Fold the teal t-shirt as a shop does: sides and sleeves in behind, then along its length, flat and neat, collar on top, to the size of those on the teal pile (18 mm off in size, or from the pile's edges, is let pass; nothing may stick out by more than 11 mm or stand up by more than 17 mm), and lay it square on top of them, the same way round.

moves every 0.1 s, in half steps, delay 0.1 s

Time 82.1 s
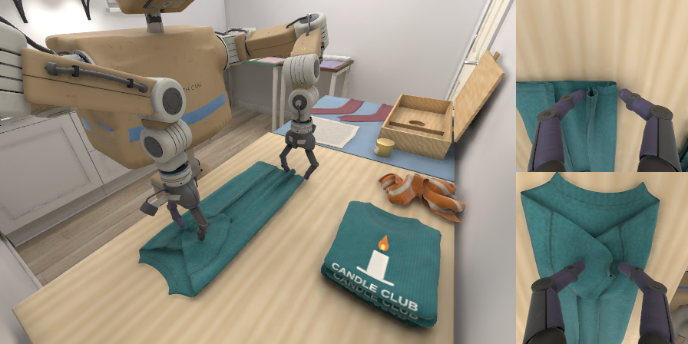C534 R460606348499600500419500558050t500466646i500533647e431509312 L531608408500600500582500442051t500534646i500467647e541516456

R502496500506500506500 L500496500506500508500
R502496500508500508500 L502496500507500510500
R502496498507500510500 L502496500507500510500
R500496500507500512500 L502496500507500510500
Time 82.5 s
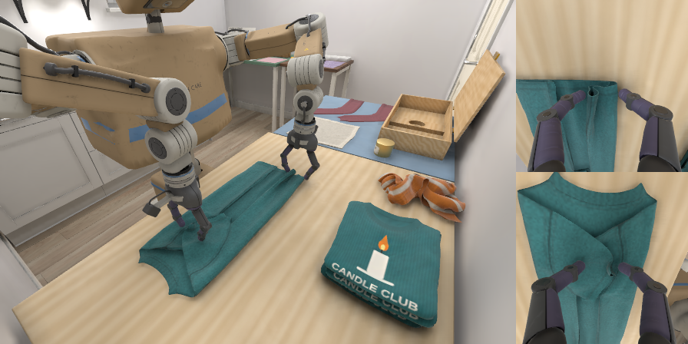C534 R460606348494600505419492558050t500466646i500533647e431509312 L532608407493600504582508443051t500534646i500467647e540516454

R500496500507500512500 L502494500507500510500
R502496500507500510500 L502494500507500510500
R502496500508500508500 L500496500508500508500
L500496500504500506500
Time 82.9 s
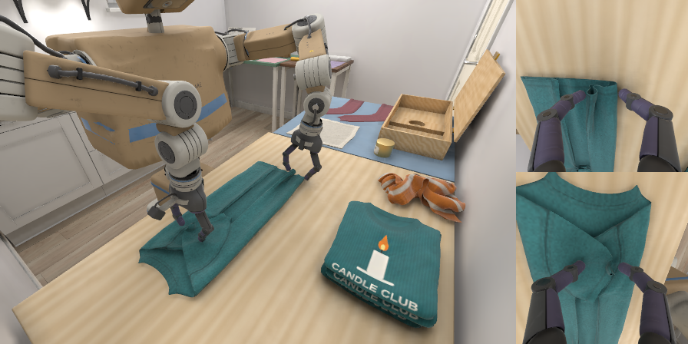C534 R461605347486598510420483557050t500466646i500533647e432510313 L532607407486598510581517444051t500534646i500467647e538517450

R498496502502500504500 L500496502502500504500
R500496502
hold
L498498502
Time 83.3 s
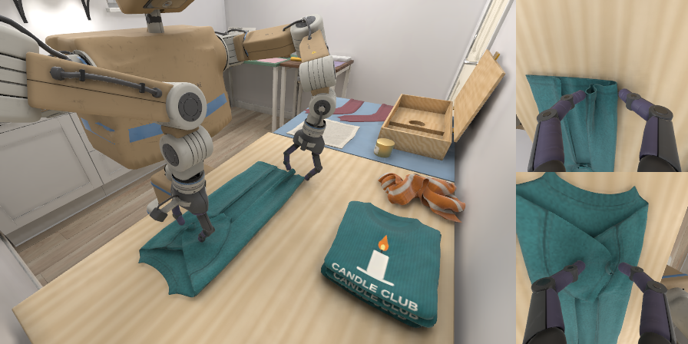C534 R461605347483598512421480557050t500466646i500533647e433510313 L532607407483598511580520444051t500534646i500467647e538517449

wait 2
R496496502
R496496504 L496496504502500502500
R494498506 L494496506504500504500
R491498510502498500500 L492496506504500504500e493492490
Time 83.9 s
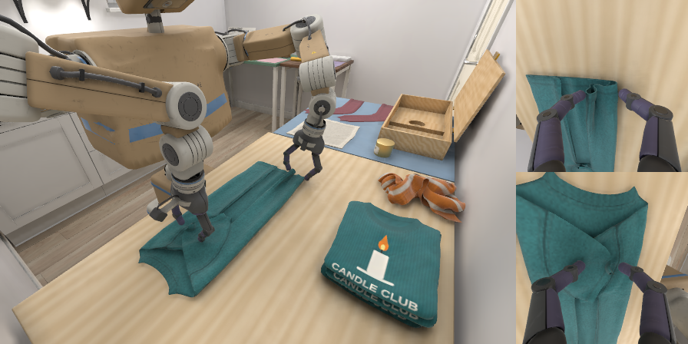C534 R461605348483598512420480557050t500466646i500533647e433510313 L532607407482598512580522444051t500534646i500467647e537517449

R487498511502498502500 L488496507504502504500e491488489
R483498513502500502500 L483494511504502504500e494492494
R481498515502500504500 L479498517e500498502
R481496515504500504500 L477500519
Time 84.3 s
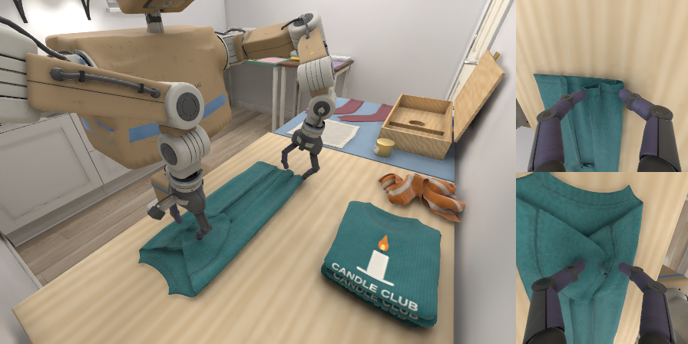C534 R458605350482598513420478556050t500466646i500533647e432510312 L529607409479597515579525444051t500534646i500467647e537515448

R481498517504500504500 L475502521
R481498517504500504500 L473502520500500502500
R479498517504500506500 L475500519504500504500
R479498517506500508500 L475500519506500506500
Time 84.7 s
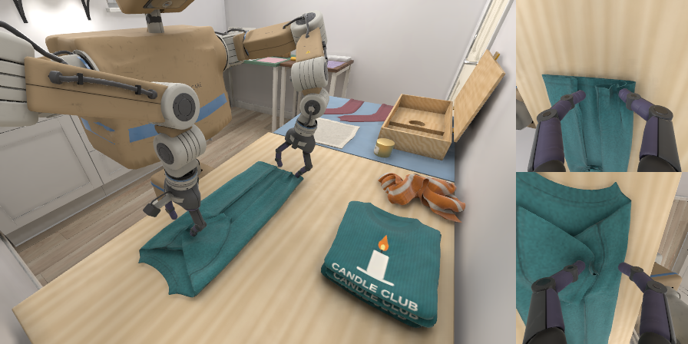C534 R454605353479597515421474556050t500466646i500533647e432511312 L524607412479597515579526444051t500534646i500467647e539515451

R481498515506500508500 L475498519506500508500
R481498517506500508500 L475498519505500510500t500499500
R479498517504500506500 L477498519506500508500
R477498517504500506500 L475500519
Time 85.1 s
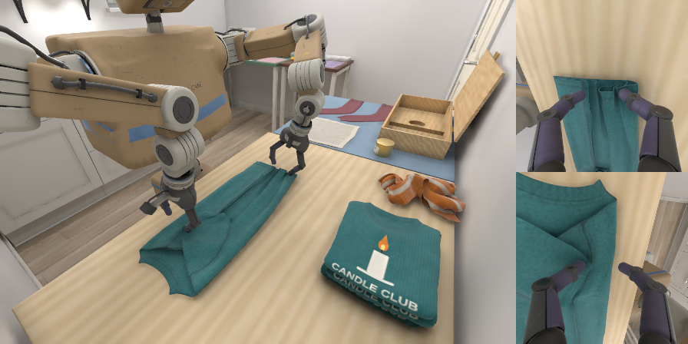C534 R450605356473595519423467554050t500466646i500533647e432513312 L519607416473594519577533445050t500534646i500467647e539517452

R475498519504500506500 L473498520
R475498521504500504500 L473498520t500500501
R477498519504500504500 L475496519
R479496515504500504500 L479496517
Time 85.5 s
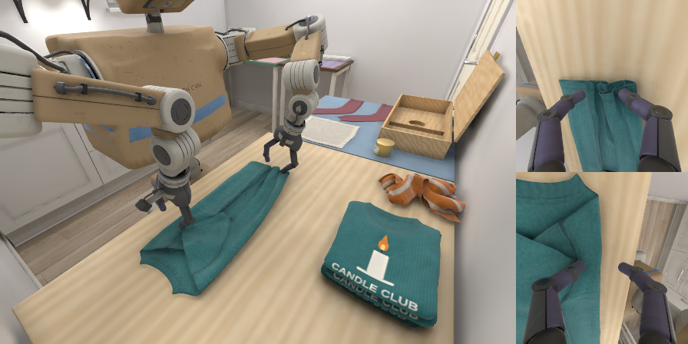C534 R445605359470593521424463554050t500466646i500533647e432514311 L514607419472594520577534446050t500534646i500467647e541517454

R485492511504500504500 L483492515
R492488508 L485488511
R494478506502500502500 L490478507
R496468504 L492470506t500500499e496474504
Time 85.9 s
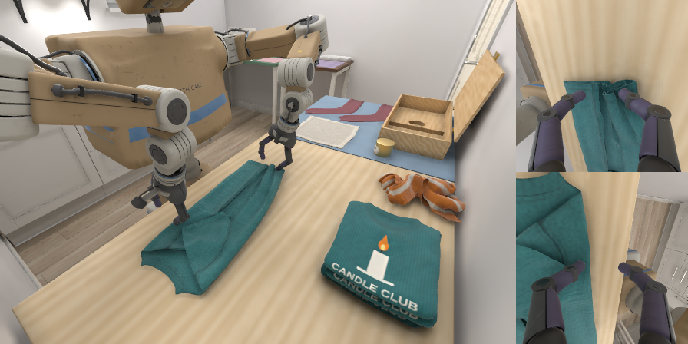C534 R442604361468592523425461553050t500466646i500533647e431513311 L511606422472594520577534446050t500534647i500467647e541516456

R496466502 L494470506e494468504
R496470502 L496474504e494474502
R498480502500500502500 L498480504e494480500
R500488502 L498486502e496492498
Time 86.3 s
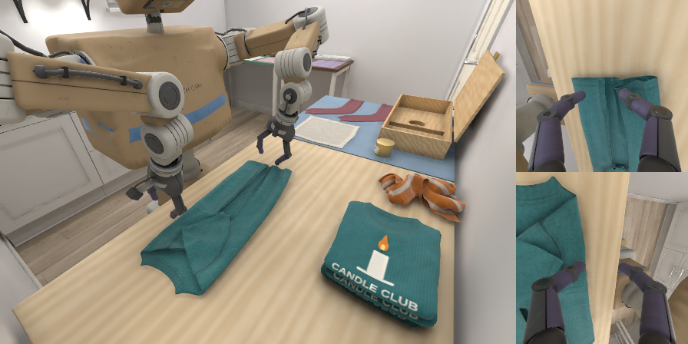C534 R442598361467592523425460553050t500466646i500533647e429510311 L510600422472594520577534446050t500534646i500467647e540510457

R500492502 Le498498498
hold
hold
hold
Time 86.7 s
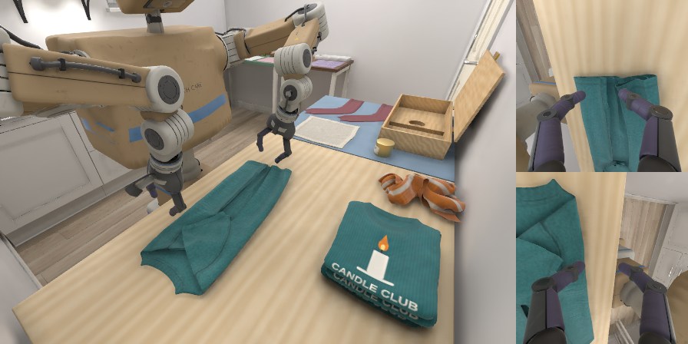C534 R442597361467591523425459553050t500466646i500533647e429509311 L510599422472594520577534446050t500534646i500467647e540510457

L498498502498500498500t500512500i500488500
L498500502496500496500t500522500i500478500
L496502502494500492500
L494504502491500487500
L494504502489500485500t500503500
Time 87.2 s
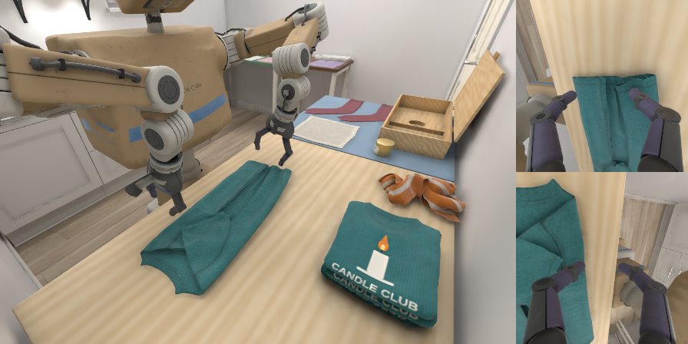C534 R442597361467591524425459553050t500466646i500533647e429509311 L510600422476596517578529445090t500554646i500448647e540510458

L494506502487498483500
L492510500487498483500
L492512500487500483500
L492514502489500485500
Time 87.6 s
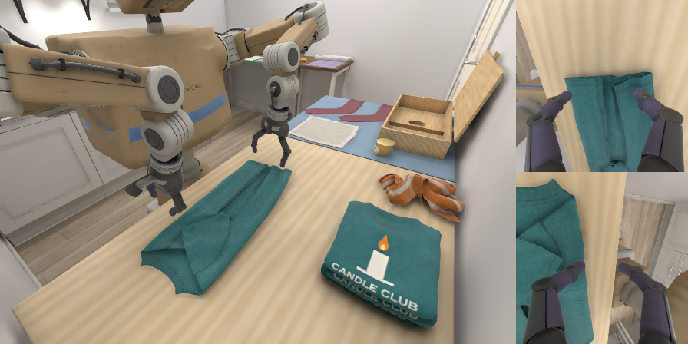C534 R442597361467591524425459553050t500466646i500533647e429509311 L509602422488599508581515443094t500556646i500445647e541509458

L494514502491500487500
L496516502493500490500
L496516502494500492500
L496516502496500494500
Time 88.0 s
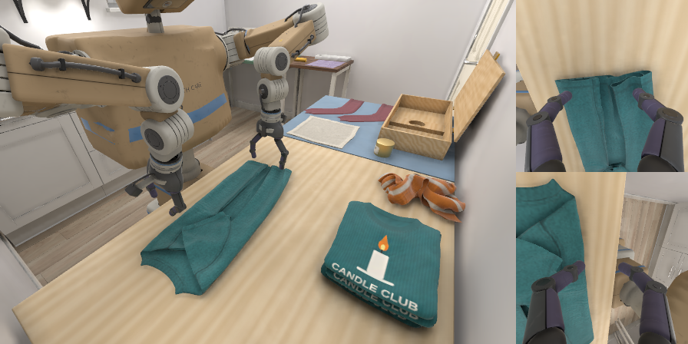C534 R442597361467591524425459553050t500466646i500533647e429509311 L508606421496600502582504443094t500556646i500445647e540511456

L496516502496500496500
L498514502496500496500
L498512502
L498508502
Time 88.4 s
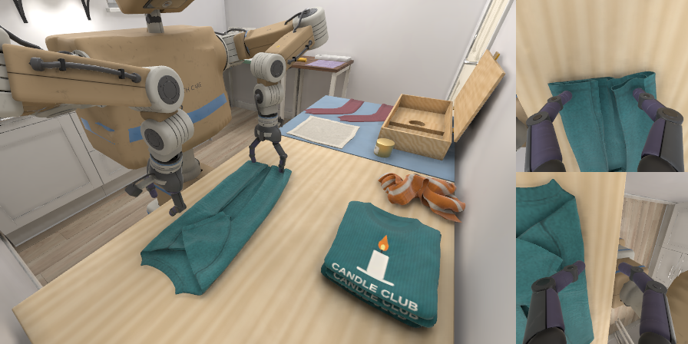C534 R442597361467591524425459553050t500466646i500533647e429509311 L508609421500600500582500443094t500556646i500445647e540513455

L498504502
hold
hold
hold
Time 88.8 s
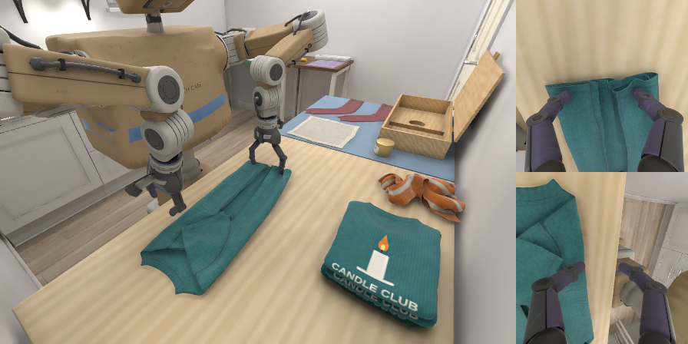C534 R442597361467591524425459553050t500466646i500533647e429509311 L508611421500600500582500443094t500556646i500445647e540514454

hold
hold
L500498500
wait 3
L500498502
L500500502
hold
L498502502
